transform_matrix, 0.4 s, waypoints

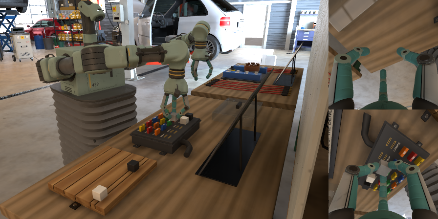R 539 34 983, -5 -1 -100, -97 -24 6, 24, tips 0 -18 144, 19 10 145, -18 10 145. L 360 441 1041, 0 0 -100, 24 -97 0, 71, tips 0 43 146, 37 -22 146, -37 -22 146. Base. Camera 1135 -645 1334, -65 68 -34, 72 69 -1
right matrix: 0.239 -0.969 -0.053 0.539 -0.971 -0.239 -0.015 0.034 0.001 0.055 -0.998 0.983; gripper: 0.024; thumb: 0.000 -0.018 0.144; index: 0.019 0.010 0.145; middle: -0.018 0.010 0.145
left matrix: 0.970 0.244 -0.001 0.360 0.244 -0.970 -0.001 0.441 -0.001 0.001 -1.000 1.041; gripper: 0.071; thumb: 0.000 0.043 0.146; index: 0.037 -0.022 0.146; middle: -0.037 -0.022 0.146
base: 0.000 0.000 0.000

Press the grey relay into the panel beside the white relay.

right matrix: 0.239 -0.969 -0.058 0.528 -0.971 -0.238 -0.014 0.081 -0.001 0.060 -0.998 0.955; gripper: 0.025; thumb: 0.000 0.011 0.126; index: -0.022 -0.011 0.108; middle: 0.024 -0.011 0.108
left index: 0.038 -0.022 0.146; middle: -0.038 -0.022 0.146
